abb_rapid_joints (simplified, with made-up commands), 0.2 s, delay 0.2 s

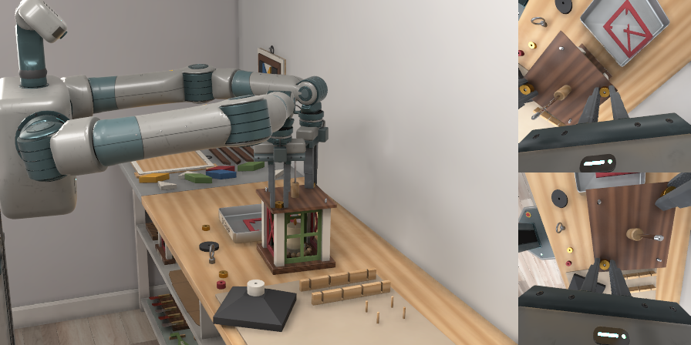R joints 101 22 -103 90 -80 82 170, 641 -76 194, 0 0 -100, 97 -23 0, 23. L joints 93 8 -91 52 93 -91 -170, 769 51 195, 1 0 -100, 57 82 0, 23. Torso joints 733. Base. Camera 89 -1940 918, 25 92 -31, 97 -26 -1
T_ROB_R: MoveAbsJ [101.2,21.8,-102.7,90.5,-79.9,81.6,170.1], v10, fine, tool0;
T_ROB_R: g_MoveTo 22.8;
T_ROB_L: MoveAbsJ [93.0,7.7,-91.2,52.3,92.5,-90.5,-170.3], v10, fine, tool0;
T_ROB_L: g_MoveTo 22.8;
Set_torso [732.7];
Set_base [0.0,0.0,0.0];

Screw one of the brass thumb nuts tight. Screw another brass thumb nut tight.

T_ROB_R: MoveAbsJ [100.4,21.9,-101.6,90.4,-80.6,82.5,150.5], v30, fine, tool0;
T_ROB_R: g_MoveTo 36.9;
T_ROB_L: MoveAbsJ [93.0,7.5,-91.2,52.2,92.2,-90.9,-150.3], v10, fine, tool0;
T_ROB_L: g_MoveTo 36.2;
Set_base [-0.2,0.0,0.0];
